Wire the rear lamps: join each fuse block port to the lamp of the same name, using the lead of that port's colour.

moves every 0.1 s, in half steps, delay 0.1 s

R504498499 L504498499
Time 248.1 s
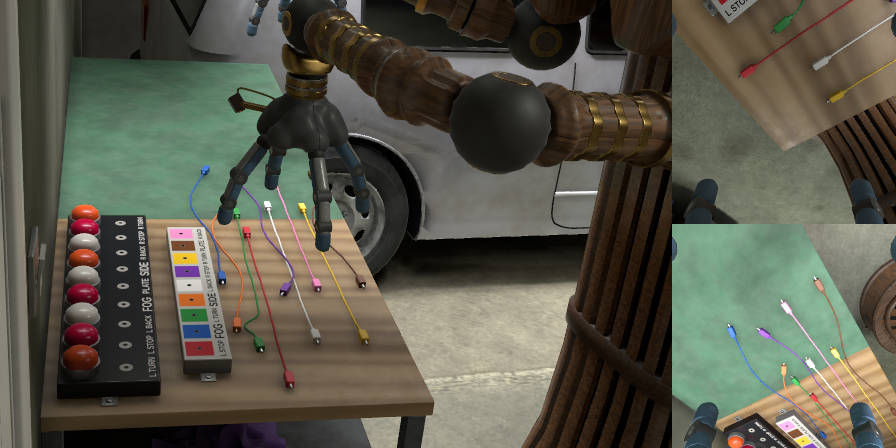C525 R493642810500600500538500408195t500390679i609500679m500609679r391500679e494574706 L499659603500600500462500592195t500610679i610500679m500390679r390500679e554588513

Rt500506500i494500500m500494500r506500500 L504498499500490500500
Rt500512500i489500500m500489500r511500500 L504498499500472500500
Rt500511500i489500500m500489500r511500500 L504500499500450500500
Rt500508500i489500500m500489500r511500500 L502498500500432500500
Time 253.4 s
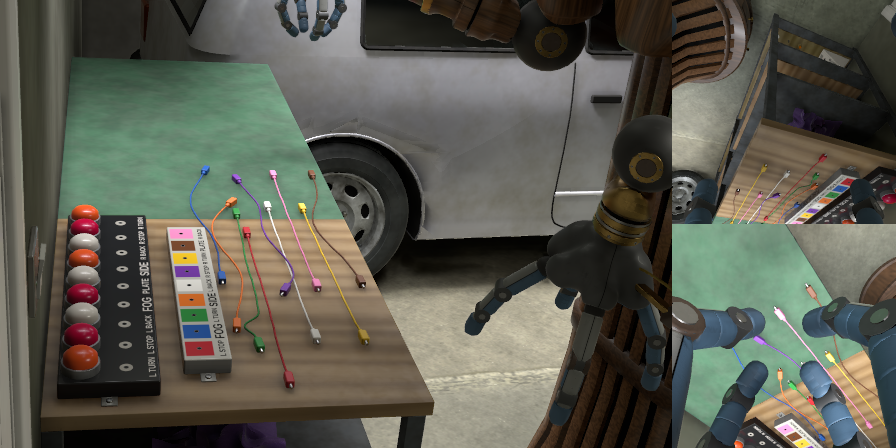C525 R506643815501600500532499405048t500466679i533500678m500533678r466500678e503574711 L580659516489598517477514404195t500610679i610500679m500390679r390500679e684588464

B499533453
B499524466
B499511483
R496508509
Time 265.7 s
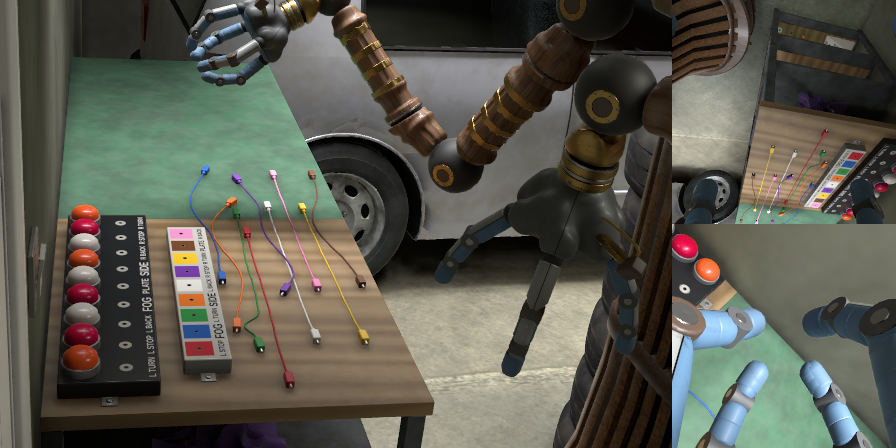C525 R449645735417549473469499595048t500466679i534500678m500534678r466500678e577681722 L571643512491598519465515407195t500610679i610500679m500390679r390500679e670571451

R538560460492496477500e529506508
R538558462492496477500e526506506
R538554462493496479500e526506504
R538552462493496479500e526506504
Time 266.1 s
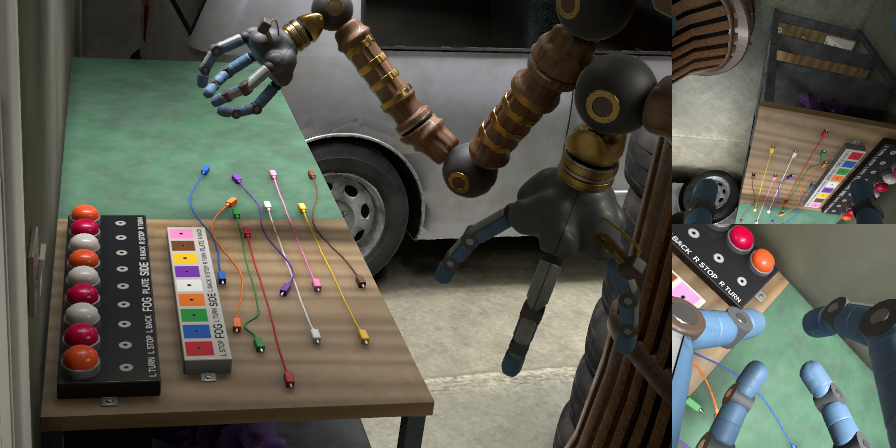C525 R457659726427560468468510594048t500466679i534500678m500534678r466500678e585683723 L571643512491598519465515407195t500610679i610500679m500390679r390500679e670571451

R537548464493498481500e523504503
R537544466493498481500e521504503
R535540467494498483500e519504502
R534538469496498482500e516504500
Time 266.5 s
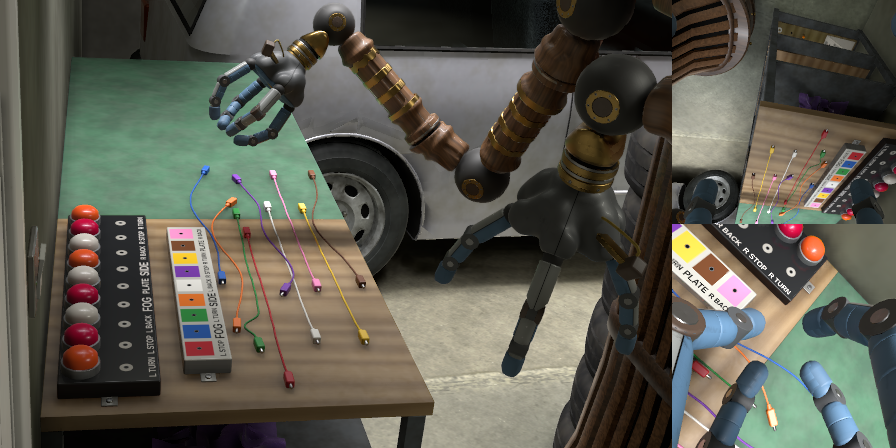C525 R466672717437569464469520593048t500466679i534500678m500534678r466500678e592685722 L571643512491598519465515407195t500610679i610500679m500390679r390500679e670571451

R532534472496498484500e516504500
R529532475495498487500e515504501
R527528477495500487500e515504501
R525524477495500489500e511502502
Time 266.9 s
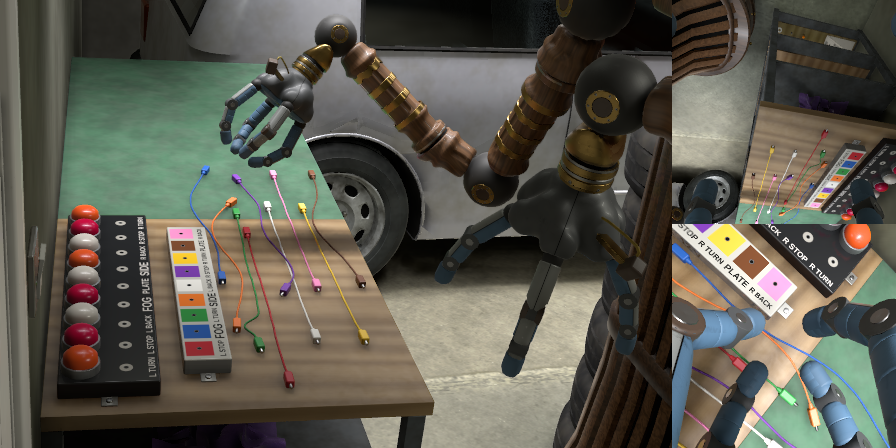C525 R473680710445574461471527592048t500466679i534500678m500534678r466500678e596687721 L571643512491598519465515407195t500610679i610500679m500390679r390500679e670571451

R524520480496498491500e510502500
R521516483498498490500e508502500
R517512486498500492500e504500501
R514510490497500495500e506500501
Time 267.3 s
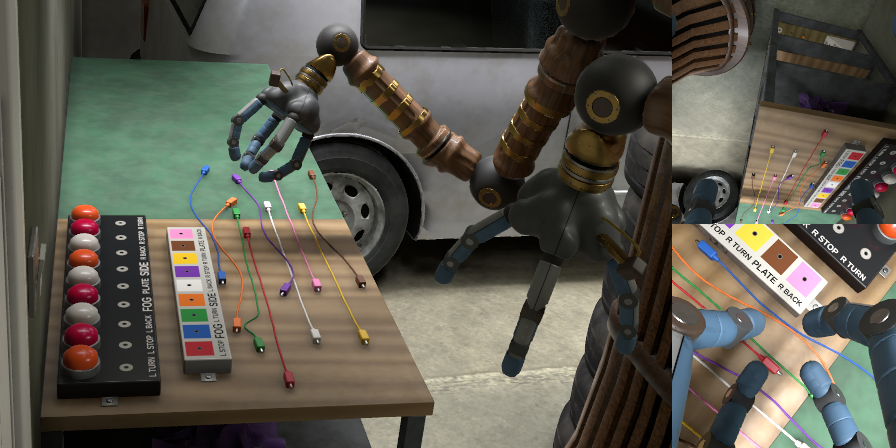C525 R477684705451577459472531591048t500466679i534500678m500534678r466500678e598688720 L571643512491598519465515407195t500610679i610500679m500390679r390500679e670571451

R510510491e504500501
R509506494499500496500
hold
hold
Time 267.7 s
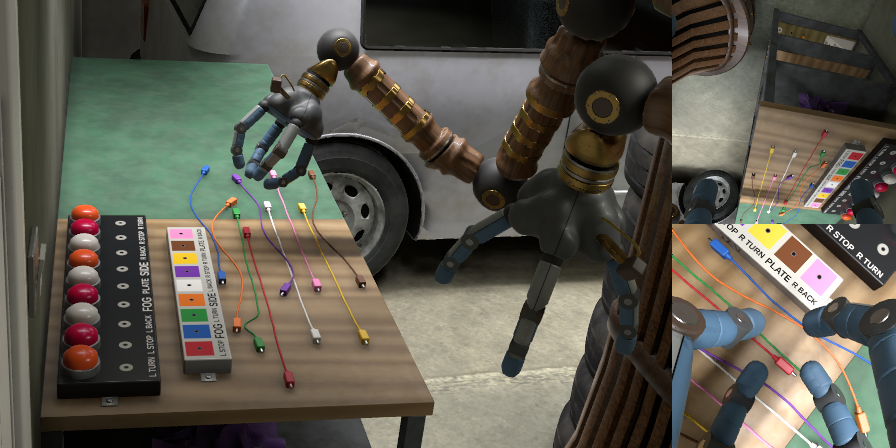C525 R479686703453578458474533591048t500466679i534500678m500534678r466500678e599688720 L571643512491598519465515407195t500610679i610500679m500390679r390500679e670571451

R502500501
hold
hold
R499504494490498486500
R498510484484498475500
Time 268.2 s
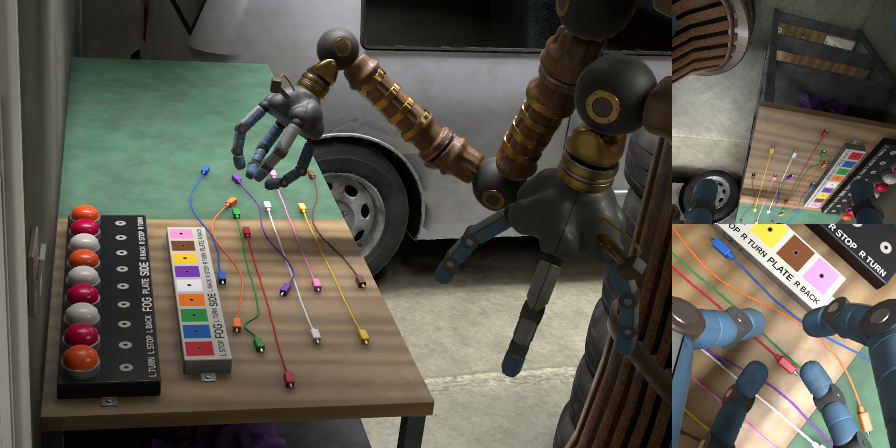C525 R479686703456578456475536590048t500466679i534500678m500534678r466500678e598687722 L571643512491598519465515407195t500610679i610500679m500390679r390500679e670571451

R496518468491496480500
R497526451502496489500
R497534437505496495500
R497540429505496497500e495510472
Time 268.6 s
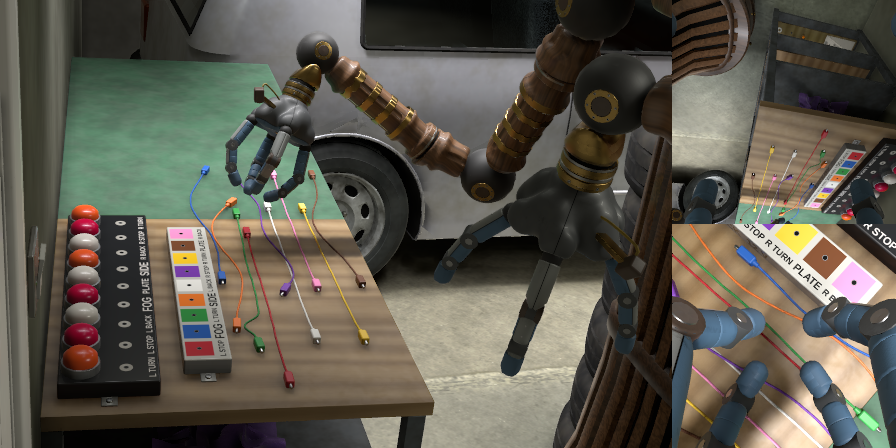C525 R478692693466582453477541588048t500466679i534500678m500534678r466500678e593686722 L570643512491598519465515407195t500610679i610500679m500390679r390500679e670571451

R497542427507496496500e494510475
R498542433507496496500e492510473
R499538443505496497500e491506480
R498532457505496497500
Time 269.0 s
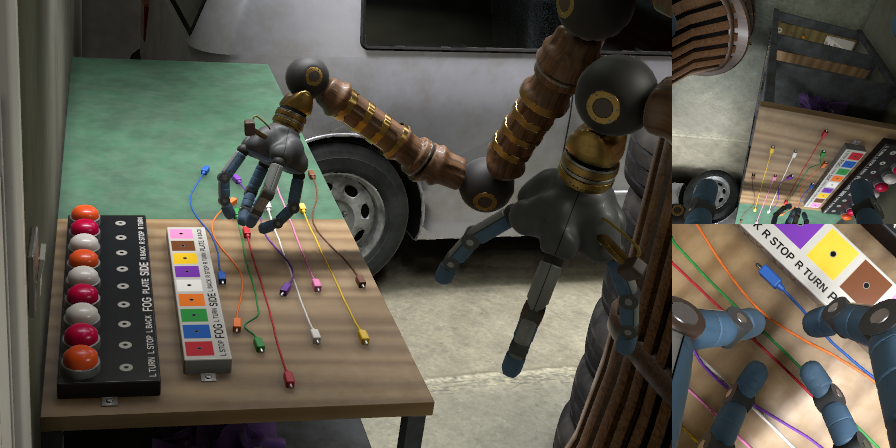C525 R478702678471585456475537589048t500466679i534500678m500534678r466500678e592688716 L571643512491598519465515407195t500610679i610500679m500390679r390500679e670571451

R500524475505496497500
R501514487
R501506498
hold
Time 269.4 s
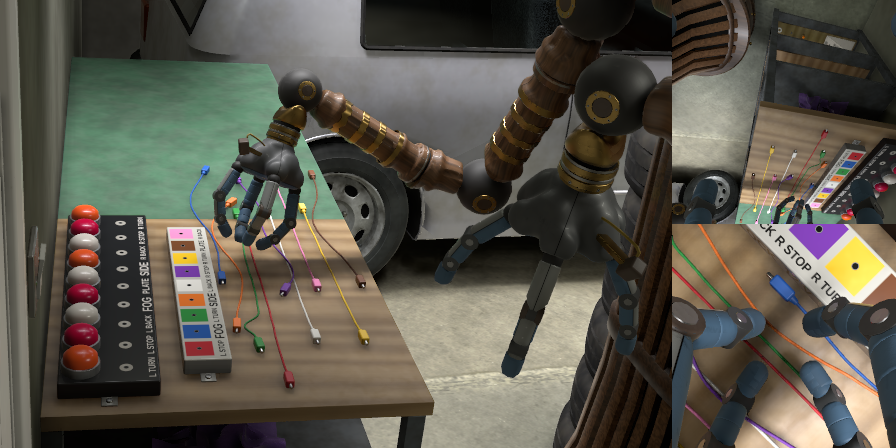C525 R477706674473586458474536590048t500466679i534500678m500534678r466500678e591688715 L571643512491598519465515407195t500610679i610500679m500390679r390500679e670571451

hold
R498498490
R490498476
R481500453
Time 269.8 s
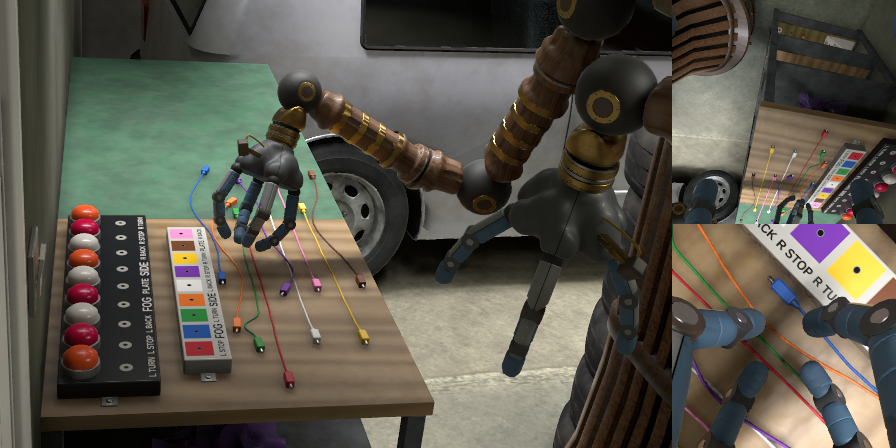C525 R476706671473586458474536590048t500466679i534500678m500534678r466500678e589688715 L571643512491598519465515407195t500610679i610500679m500390679r390500679e670571451

R474502434500502500500
R473502430e460488497
R475502438500502502500e465488498
R482504459
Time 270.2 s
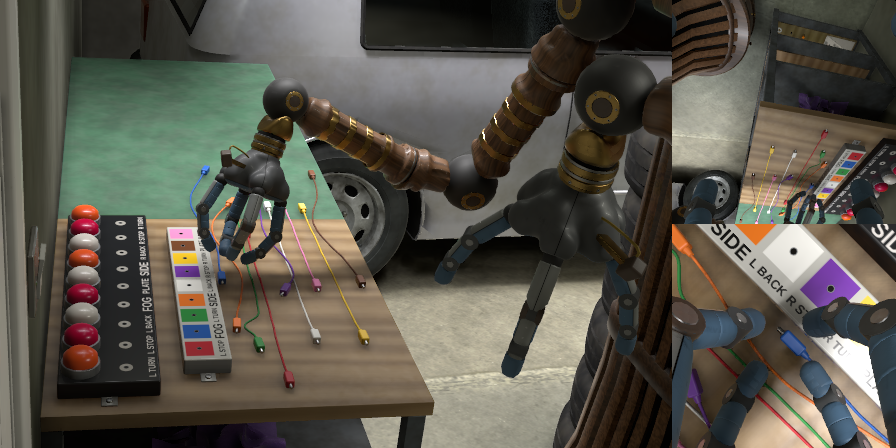C525 R470707657473587459475535590048t500466679i534500678m500534678r466500678e581685714 L571643511491598519465515407195t500610679i610500679m500390679r390500679e670571451

R491508478
R498516492
R502526500
R503524503
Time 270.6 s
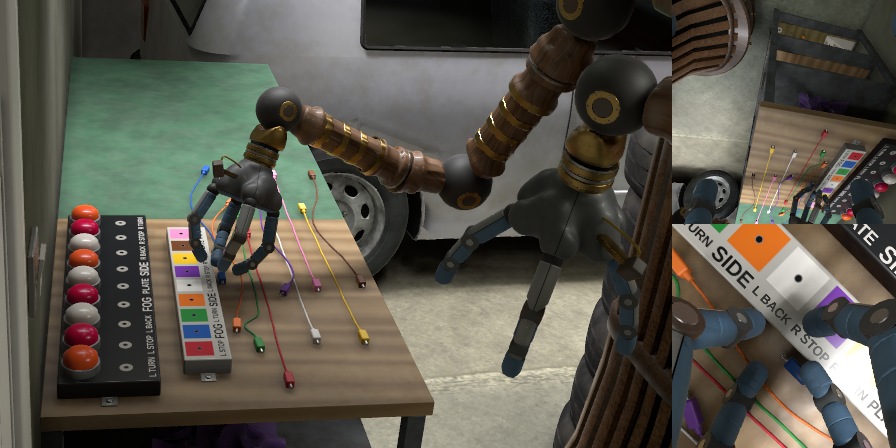C525 R468710653472587459475535590046t500466679i534500678m500532678r466500678e581686712 L571643512491598519465515407195t500610679i610500679m500390679r390500679e670571451

R502518501
R504518499m498505503
R508516498m497508504
R518514500m496511506
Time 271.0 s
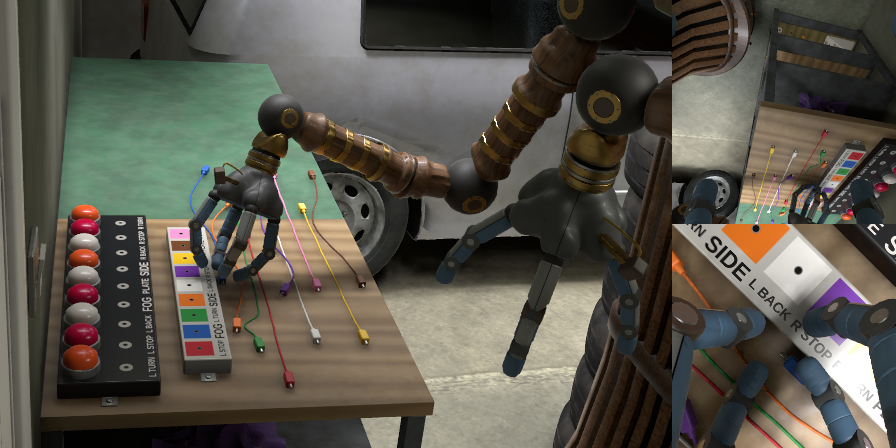C525 R469712654471587459475535590040t500466679i534500678m503525674r466500678e583687711 L571643512491598519465515407195t500610679i610500679m500390679r390500679e669571451

R530512503m495514507
R533504509m498506503e530514487
R537502510m495507503e530512487
R537502510m495508503
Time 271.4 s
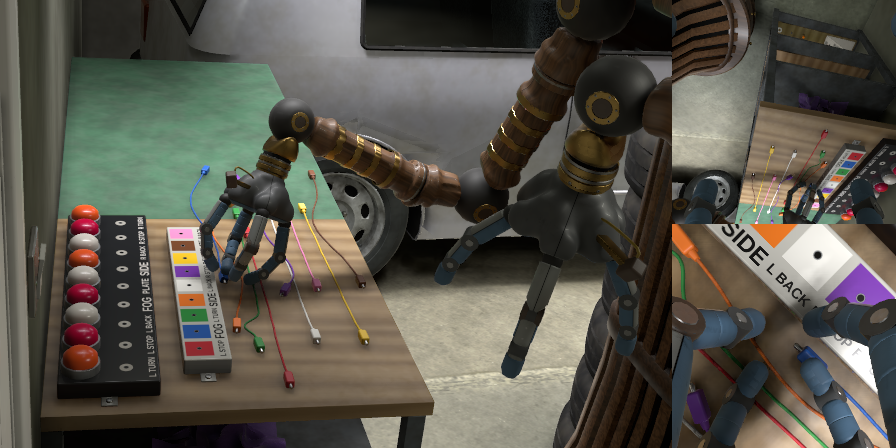C525 R475713654471586459475535590046t500466679i534500678m501532678r466500678e588690708 L571643511491598519465515407195t500610679i610500679m500390679r390500679e670571451

R535500510m497506502
R535500508m499500500
R533498509m502497499
R520490506m502496499
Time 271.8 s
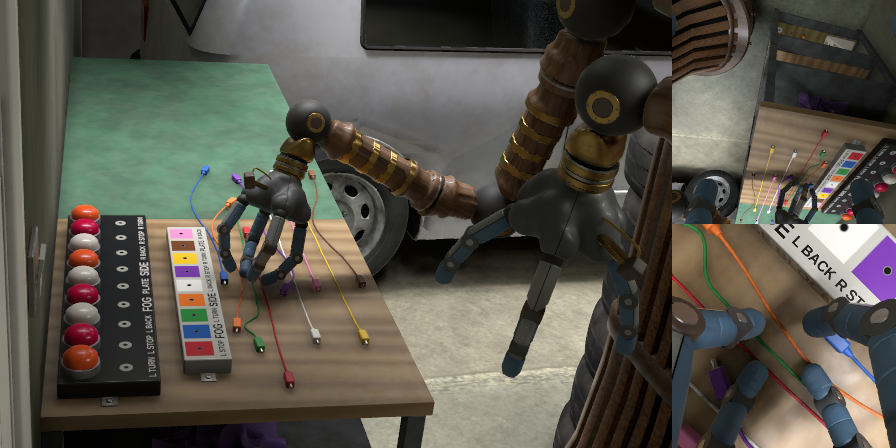C525 R483714656471586458475535590051t500466679i534500678m498536680r466500678e598694699 L571643511491598519465515407195t500610679i610500679m500390679r390500679e670571451

R505482503
R497482505500492500500
R498486509496480501500e478486546
R499484521493472504500e477480557
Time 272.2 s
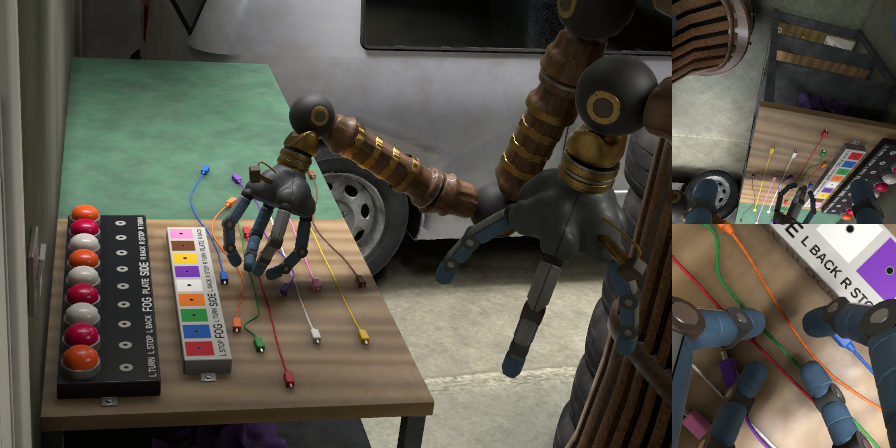C525 R483710656474586456469536588048t500466679i534500678m500534679r466500678e595693704 L571643511491598519465515407195t500610679i610500679m500390679r390500679e669571451

R498478535491468504500
R497480548490466502500
R497486554490466502500
R496490559490466502500
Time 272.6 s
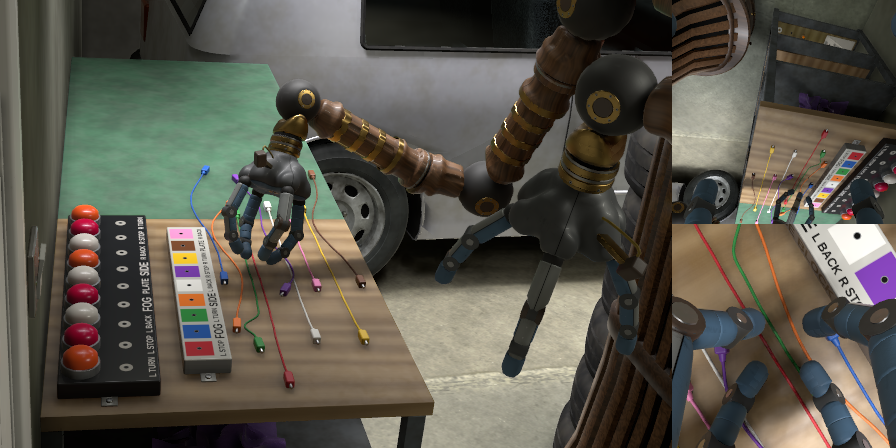C525 R483706665484582445447540575048t500466679i534500678m500534679r466500678e590687717 L571643512491598519465515407195t500610679i610500679m500390679r390500679e670571451

R494492559490466500500
R493496557490466500500
R495498555490466500500e462458554
R497498546490466500500
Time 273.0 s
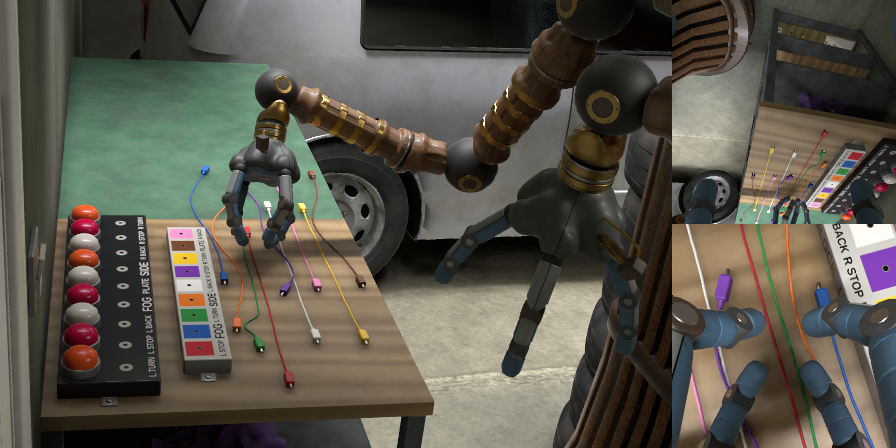C525 R482705677499578437430544556048t500466679i534500678m500534679r466500678e582679729 L571643512491598519465515407195t500610679i610500679m500390679r390500679e670571451

R497498538492468500500
R498500525494476499500e464466529
R499500515496484499500e475472526
R502500508e485484516
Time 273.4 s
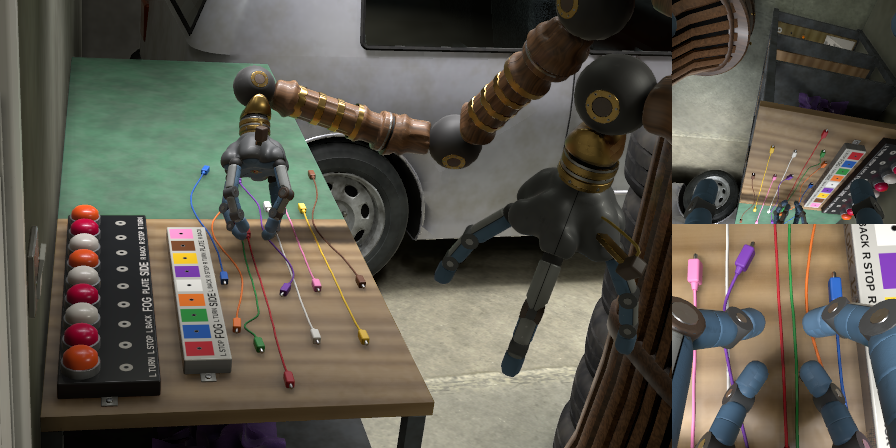C525 R481705683512574434421547539048t500466679i534500678m500534679r466500678e575672736 L571643512491598519465515407195t500610679i610500679m500390679r390500679e670571451

R501498504500498500500
hold
hold
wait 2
R502500500
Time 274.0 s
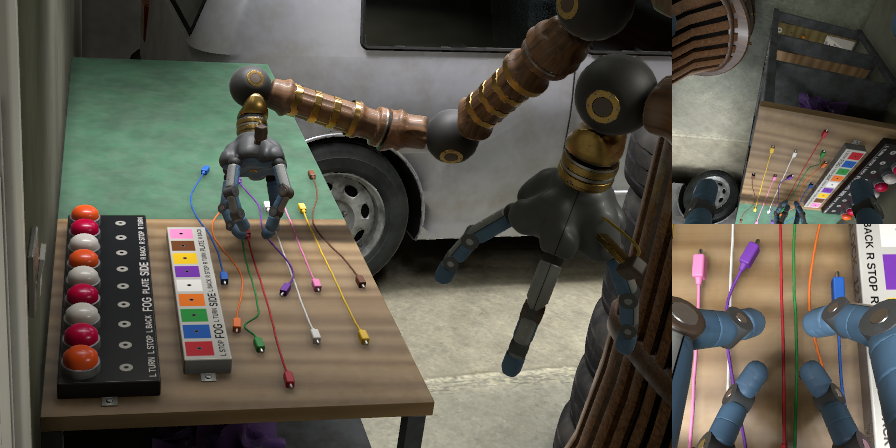C525 R481705683513574434421547538048t500466679i534500678m500534679r466500678e575671737 L571643512491598519465515407195t500610679i610500679m500390679r390500679e670571451

hold
hold
R502498500
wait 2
R501498496502510501500
R499498486504520501500
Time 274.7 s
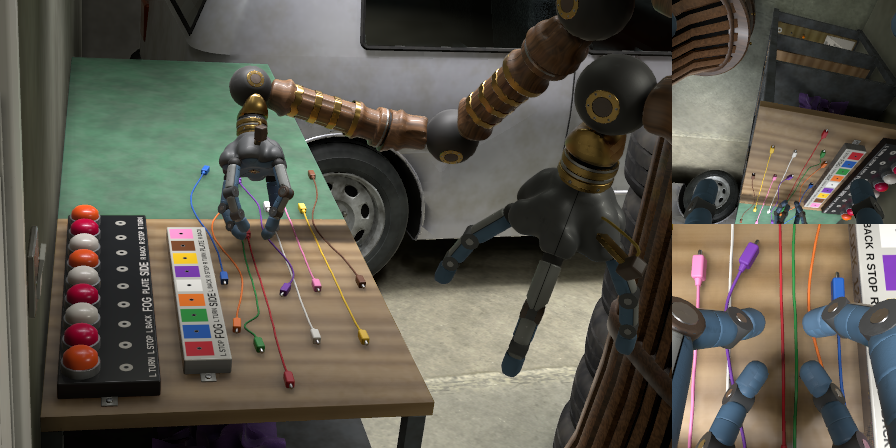C525 R481705682511575434422547541048t500466679i534500678m500534679r466500678e576672736 L571643512491598519465515407195t500610679i610500679m500390679r390500679e670571451

R493500473504528501500
R486500460504532501500
R482500449504536501500
R479500445506538501500
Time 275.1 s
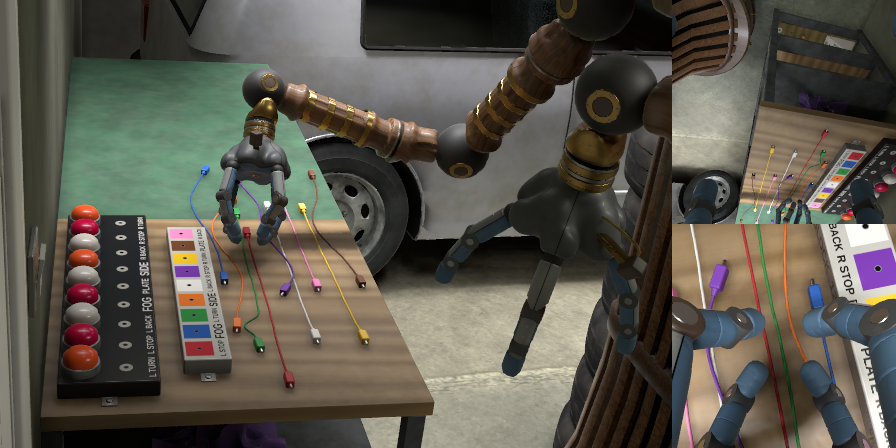C525 R477705674495577437433545560048t500466679i534500678m500534679r466500678e581678729 L571643512491598519465515407195t500610679i610500679m500390679r390500679e670571451

R478500444506536499500e512524464
R481502445504536499500e510520465
R484504452504536501500
R489504462506534501500
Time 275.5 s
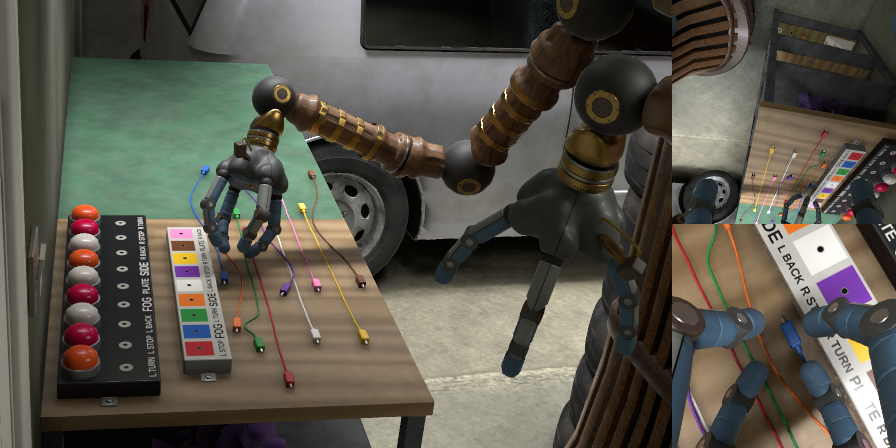C525 R472706663480580443453543577048t500466679i534500678m500534679r466500678e584683721 L571643512491598519465515407195t500610679i610500679m500390679r390500679e670571451

R492504475504526499500
R497506488502518500500
R499516496
R500524500
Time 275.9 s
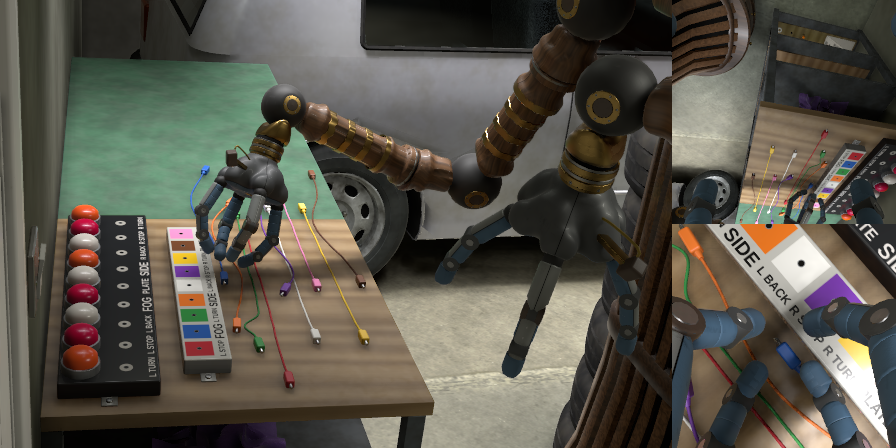C525 R470708659472581449465541584048t500466679i534500678m500534679r466500678e586686715 L571643511491598519465515407195t500610679i610500679m500390679r390500679e670571451

R500522502
R501516504
R501512504
R502508501
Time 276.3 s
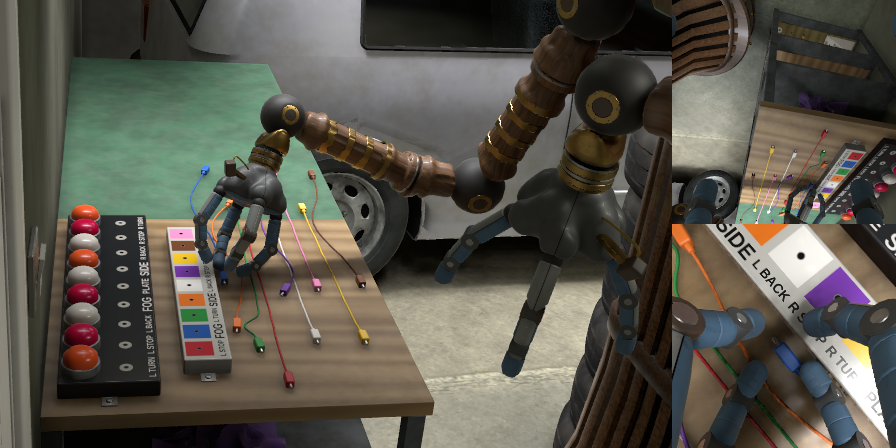C525 R470713659472581449465541584048t500466679i534500678m500534679r466500678e587687714 L571643512491598519465515407195t500610679i610500679m500390679r390500679e670571451

R504504501
R505502503
R507502502
R511500504e508502500
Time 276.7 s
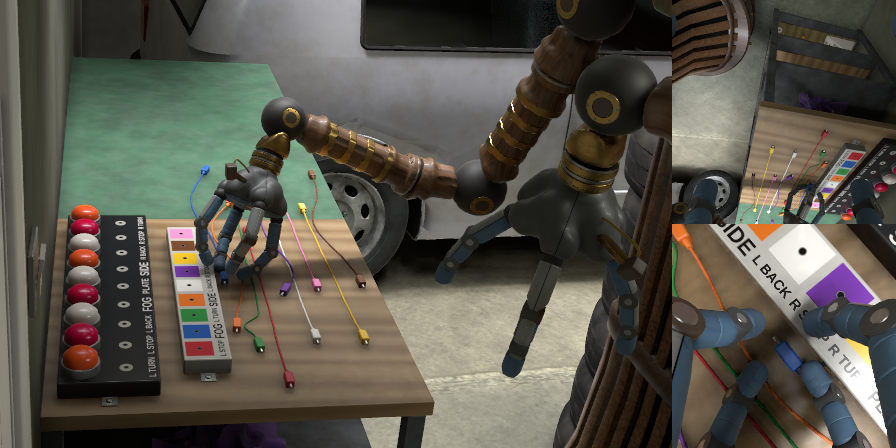C525 R471714659472581449465541584048t500466679i534500678m500534679r466500678e588688713 L571643512491598519465515407195t500610679i610500679m500390679r390500679e670571451

R519500504e516506496
R526500504
R528500504
R528498504
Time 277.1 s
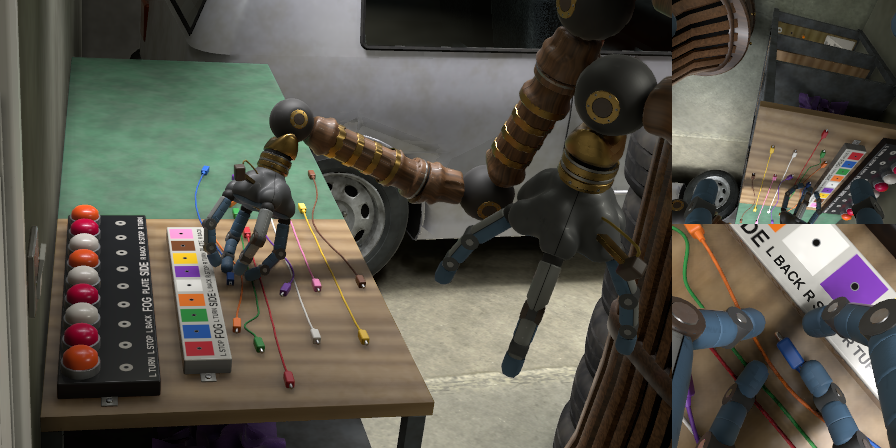C525 R476714659472581449464541584048t500466679i534500678m500534679r466500678e593690710 L571643512491598519465515407195t500610679i610500679m500390679r390500679e670571451

R528500504
R528500504
R528500504
R526496504
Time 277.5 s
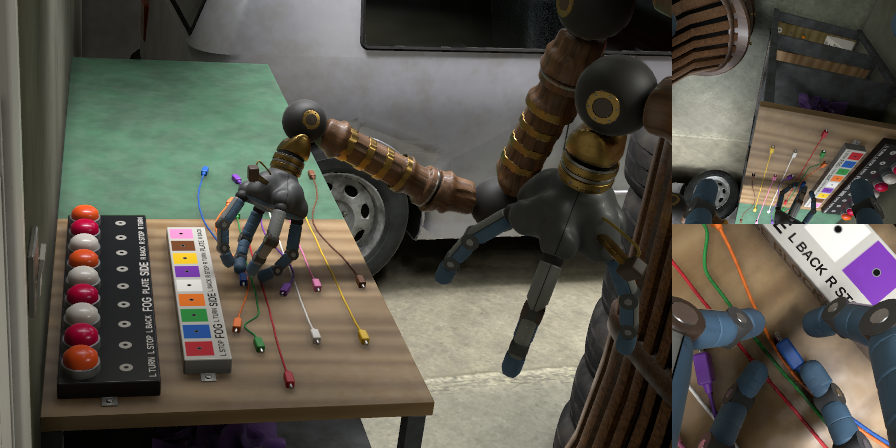C525 R481714660472581449465541584048t500466679i534500678m500534679r466500678e598693704 L571643512491598519465515407195t500610679i610500679m500390679r390500679e670571451

R514488505e503500503
R501478504e488490528
R496474509498492500500e478484544
R498474519494482501500
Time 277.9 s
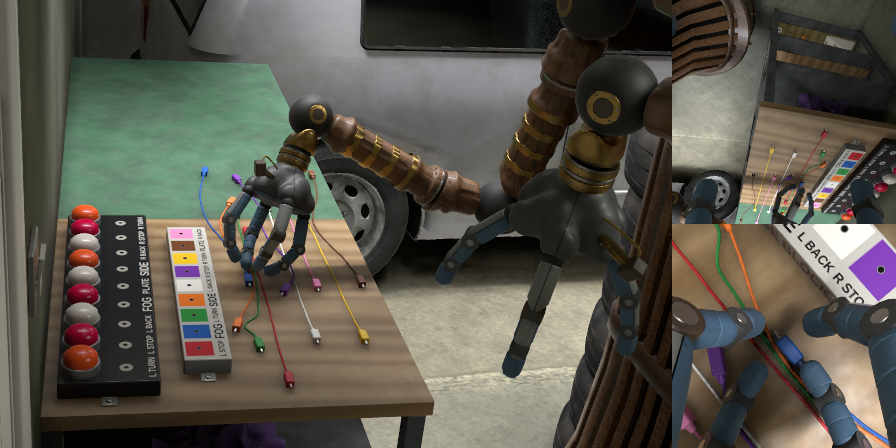C525 R482710660473581448463541583048t500466679i534500678m500534679r466500678e597692707 L571643511491598519465515407195t500610679i610500679m500390679r390500679e670571451

R501474547492474502500
R502476576491468504500
R502486584490466502500
R502494578490468502500e472460571
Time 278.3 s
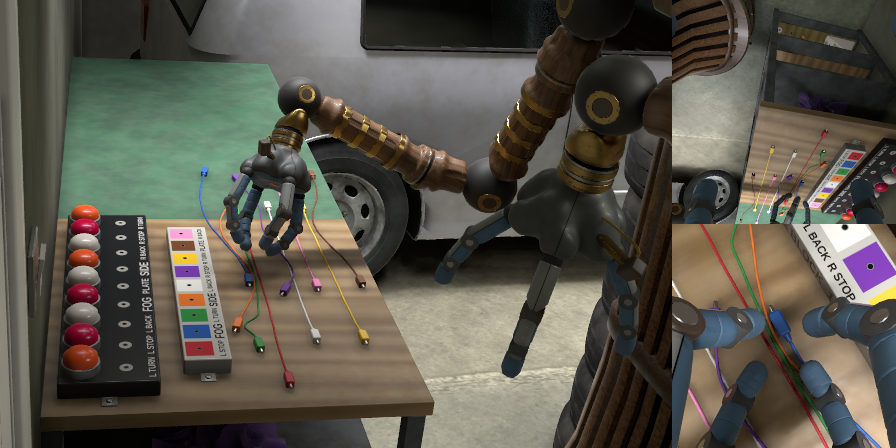C525 R483705673484577438445545570048t500466679i534500678m500534679r466500678e592686721 L571643512491598519465515407195t500610679i610500679m500390679r390500679e670571451

R501498557492476502500
R501500537496484499500
R501500514
R503500503500498500500
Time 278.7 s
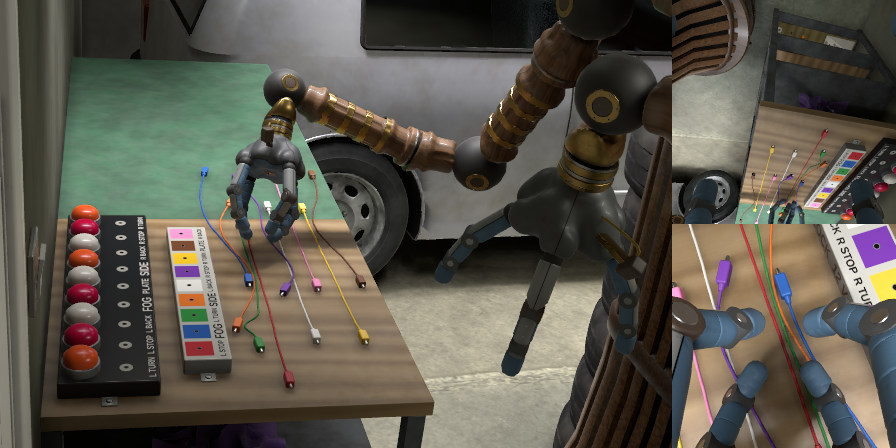C525 R483705682493575434436547560048t500466679i534500678m500534679r466500678e589681729 L571643512491598519465515407195t500610679i610500679m500390679r390500679e670571451

hold
hold
R499506461506486501500
R497516420515472501500
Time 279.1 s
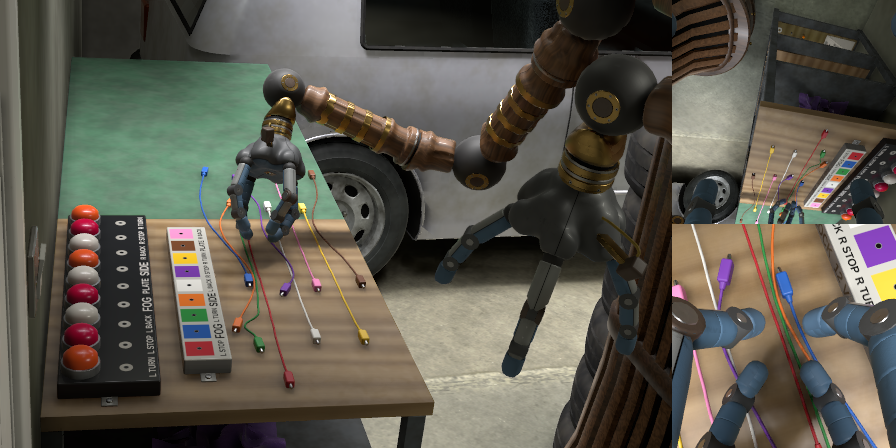C525 R483706679495576435433546558048t500466679i534500678m500534679r466500678e587680729 L571642512491598519465515407195t500610679i610500679m500390679r390500679e670571451

R498522404519466502500e434476501
R497524412519468502500e436474499
R499518436515474503500e448480496
R501512463509482502500e464486496
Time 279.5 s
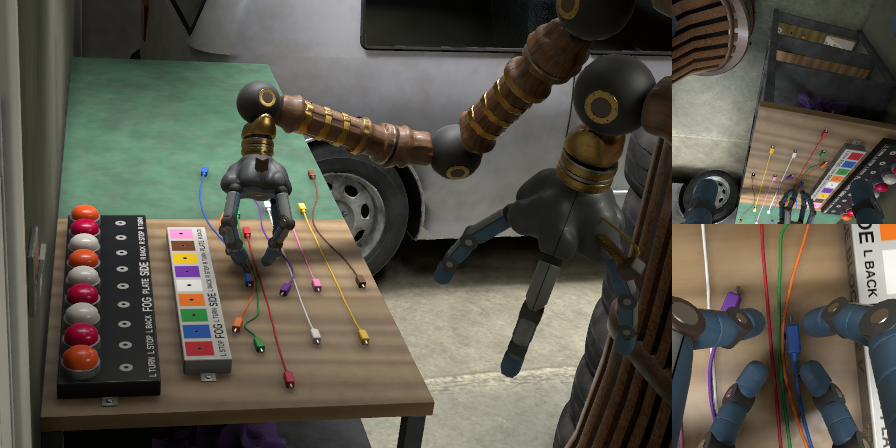C525 R483711661509584446420538547048t500466679i534500678m500534679r466500678e574675729 L570643511491598519465515407195t500610679i610500679m500390679r390500679e670571451

R503510485
R501508498500498500500
R502506501
hold
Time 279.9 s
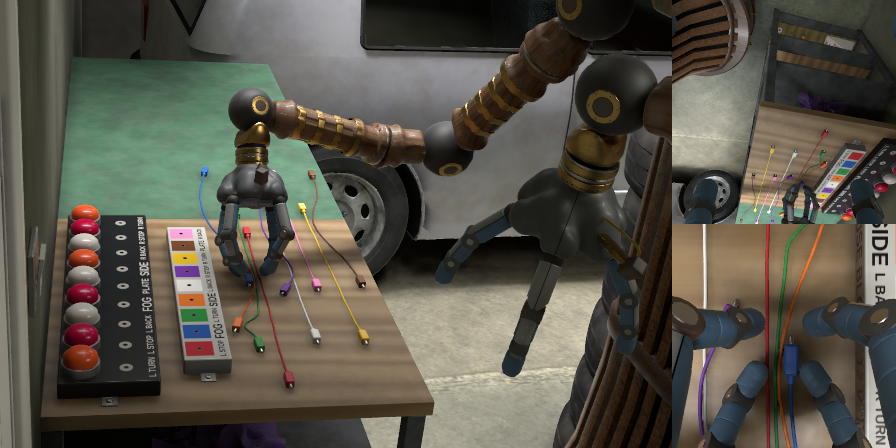C525 R483713658511585448419538544048t500466679i534500678m500534679r466500678e572675728 L571643512491598519465515407195t500610679i610500679m500390679r390500679e670571451

hold
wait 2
R503502503
R503504503500500502500
hold
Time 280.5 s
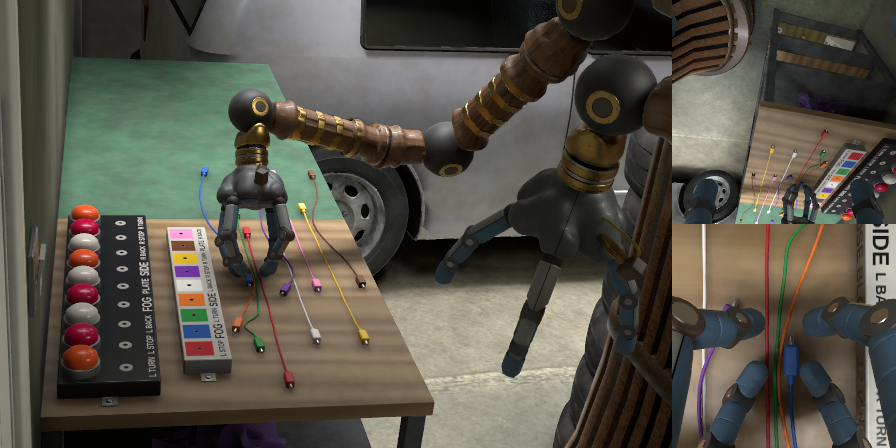C525 R483714659511585448419538544048t500466679i534500678m500534679r466500678e572675728 L571643512491598519465515407195t500610679i610500679m500390679r390500679e670571451

R500502502
R500504502
hold
R502502501
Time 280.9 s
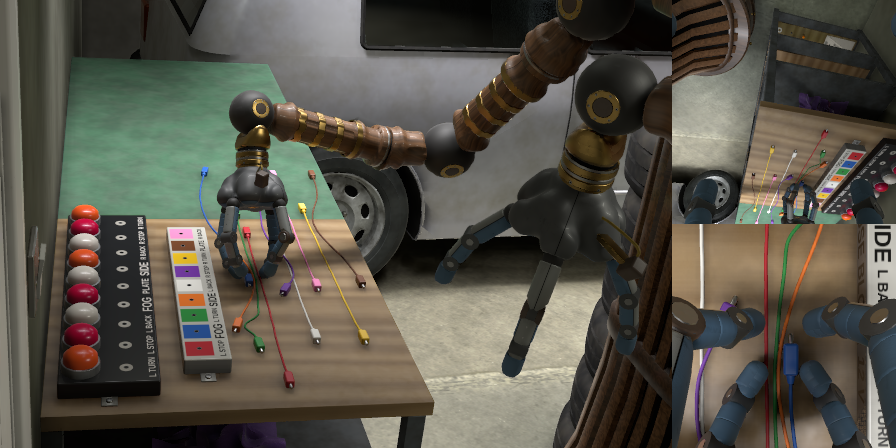C525 R483714659510585448418537544048t500466679i534500678m500534679r466500678e572675728 L571643512491598519465515407195t500610679i610500679m500390679r390500679e670571451

R502502501
R502502501
R502502501
R502504501
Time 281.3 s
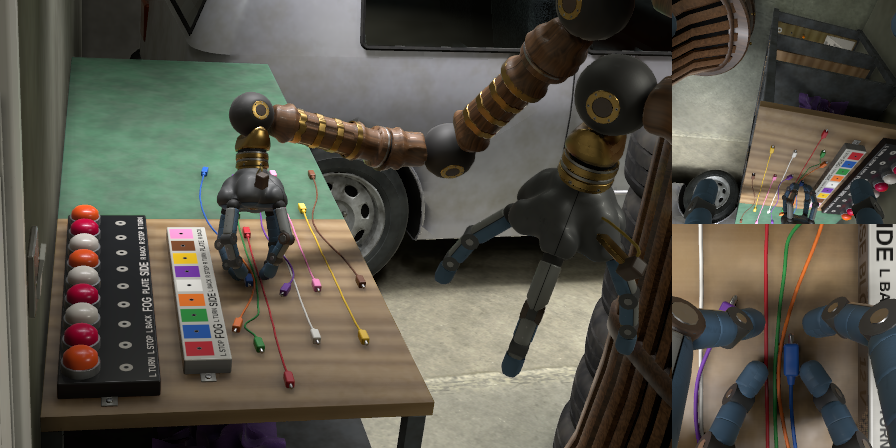C525 R483715659510585448418537544048t500466679i534500678m500534679r466500678e573676728 L571643512491598519465515407195t500610679i610500679m500390679r390500679e670571451

hold
R500502502
R500502502
R502504501m500501500
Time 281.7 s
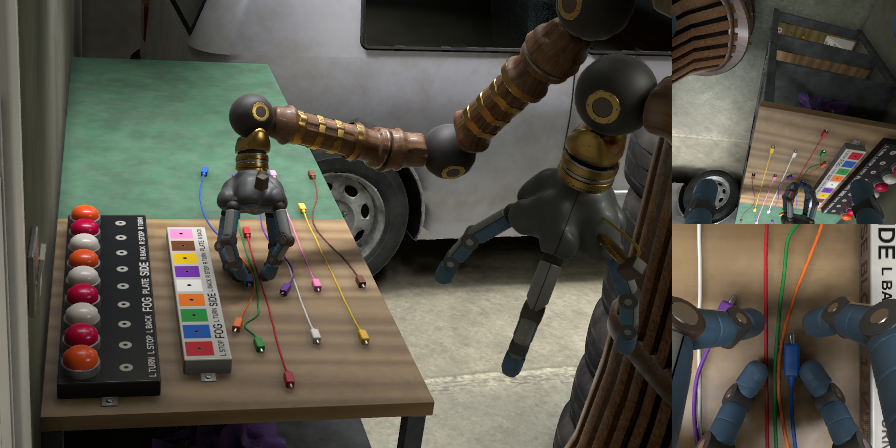C525 R483716659510585448418537544047t500466679i534500678m501532679r467499678e573676727 L571643512491598519465515407195t500610679i610500679m500390679r390500679e670571451

hold
R502506500m499502500r499501501
R502506500
R500500502m498503501
R502498500r497502502
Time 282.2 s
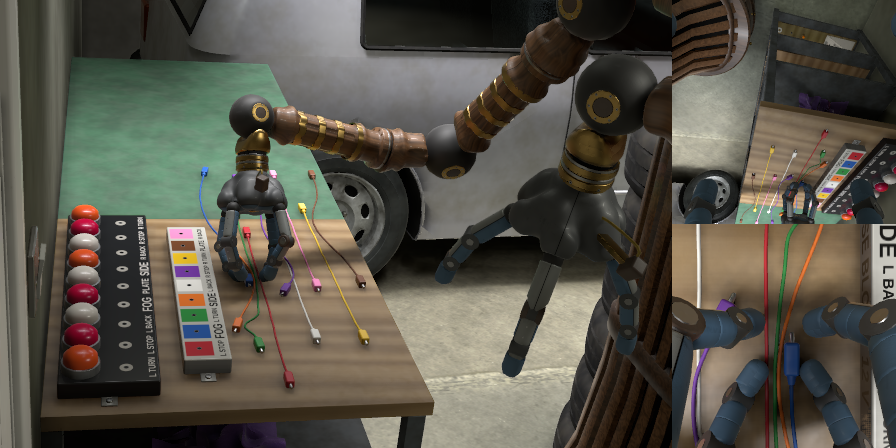C525 R483716659510585448418537544047t500466679i534500678m501532678r468499678e573676727 L571643512491598519465515407195t500610679i610500679m500390679r390500679e670571451

Rr497502502
Rm499503501r497502501
R502502501
Rm499503501r496501501
hold
R500498500m499503502
R500492498500500498500r496501502
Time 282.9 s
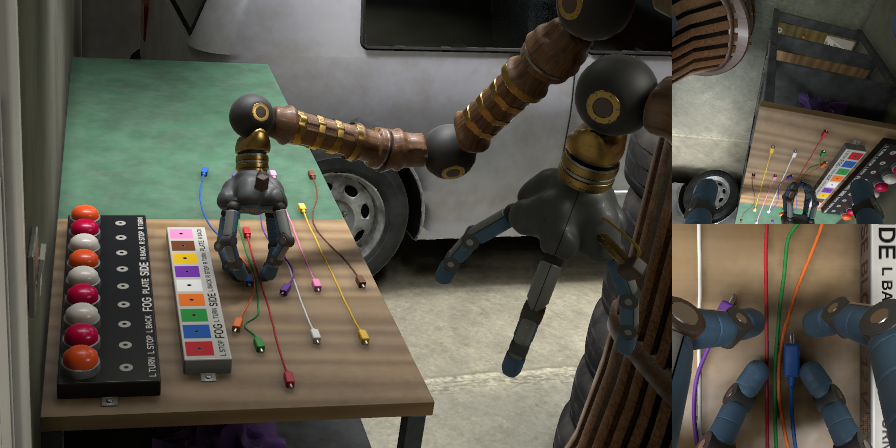C525 R483716659510585448418537544048t500466679i534500678m500534678r467500678e573676727 L571643512491598519465515407195t500610679i610500679m500390679r390500679e670571451

R493492498
R485494495m501500500r501500500
R481498496498500500500m501498499
R485498497r502499499
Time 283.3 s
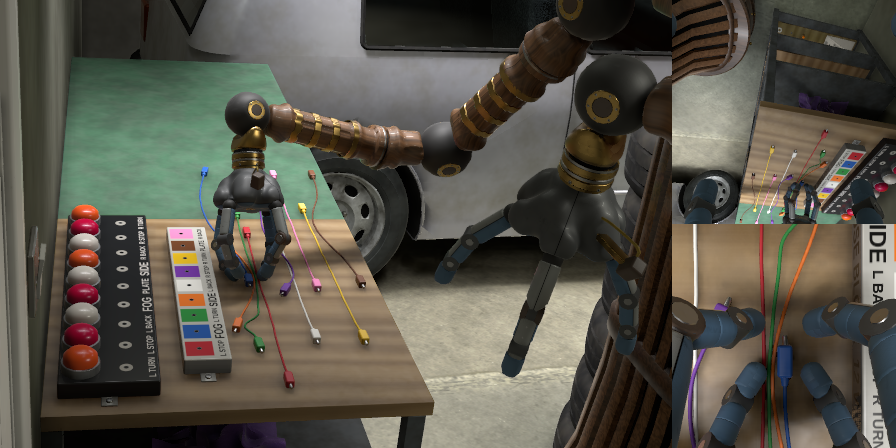C525 R480715658511585448419538544050t500466679i534500678m500536680r464501680e569674727 L571643512491598519465515407195t500610679i610500679m500390679r390500679e670571451

R491498498
hold
hold
R500500502
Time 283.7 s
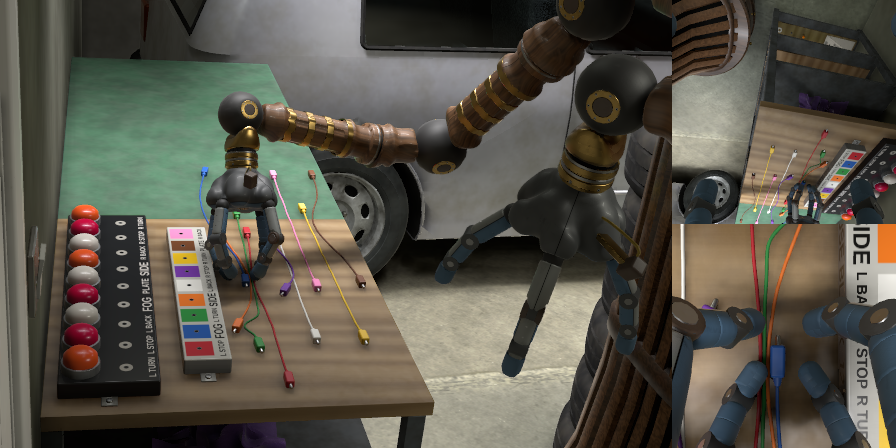C525 R478715657511585448419538544047t500466679i534500678m499533679r466500679e568674727 L571643512491598519465515407195t500610679i610500679m500390679r390500679e670571451

Rm502501500
hold
R500500502t500503500i497500500m501498500r504500499
R499500504t500505500i496500500m501496500r506500499
R499500506t500505500i496500500r506500500
R501502506t500505500i496500500m500496500r505500500
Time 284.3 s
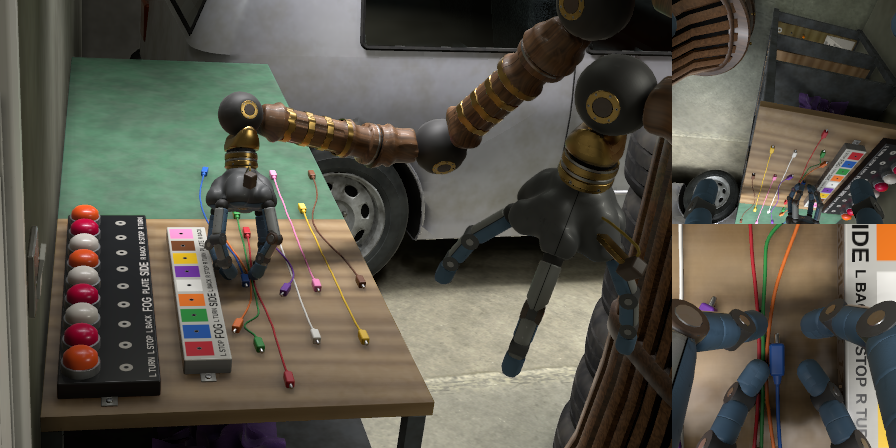C525 R478715658511585448419538544039t500470679i530500679m500529678r470500679e568673727 L571643512491598519465515407195t500610679i610500679m500390679r390500679e670571451

R501502506t500505500i496500500m500496500r505500500
R501504506502500500500t500505500i496500500m500496500r505500500
R501504506t500505500i495500500m500496500r505500500
R501506504t500505500i495500500m500496500r505500500
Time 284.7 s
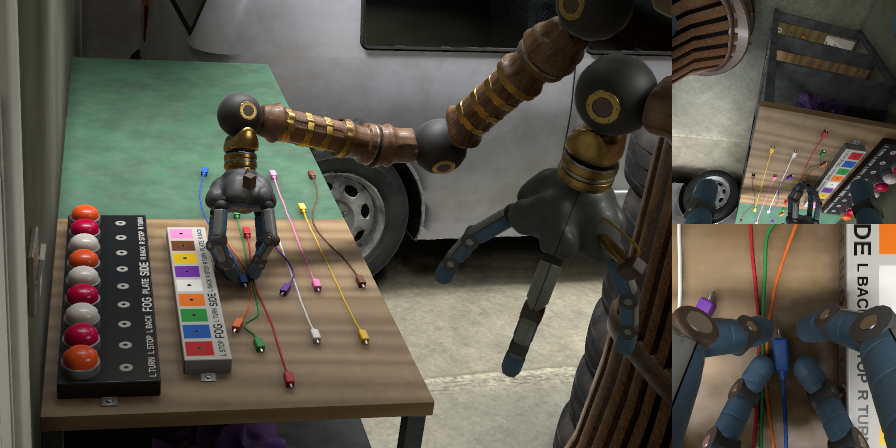C525 R478716659511585448419538544028t500477679i526500679m500525678r476500679e568673727 L571643512491598519465515407195t500610679i610500679m500390679r390500679e670571451

R501506504t500505500i495500500m500496500r505500500
R501504504t500505500i495500500m500496500r505501500
R500504502t500505500i495500500m500501500r500501500
Rt500505500i495500500
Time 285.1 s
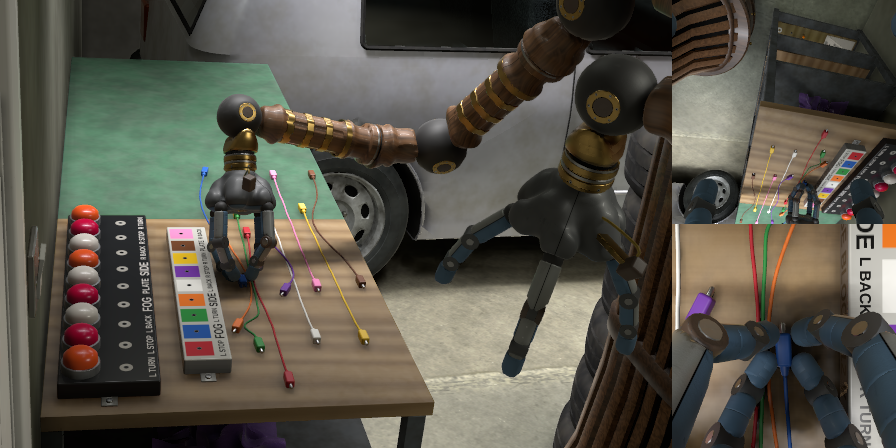C525 R478717659511585449419538545019t500483679i520500679m501522679r481498679e568673727 L571643512491598519465515407195t500610679i610500679m500390679r390500679e670571451

Rt500505500i495500500
Rt500505500i495500500
Rt500505500i494500500
Rt500505500i494500500
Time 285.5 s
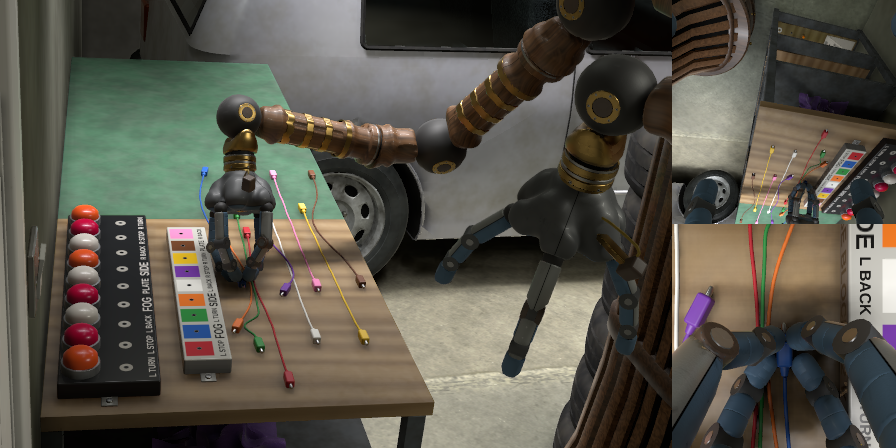C525 R478717659511585449419538545014t500489679i515500679m501523678r480498678e568673727 L571643512491598519465515407195t500610679i610500679m500390679r390500679e670571451

R500498502t500493500i503500500m499494501r502502501
R499490506502498501500t500491499i504500499m499493501r503503501
R494476510505496503500m499492500
R478454509507494504500t500497500r504503500e461464518
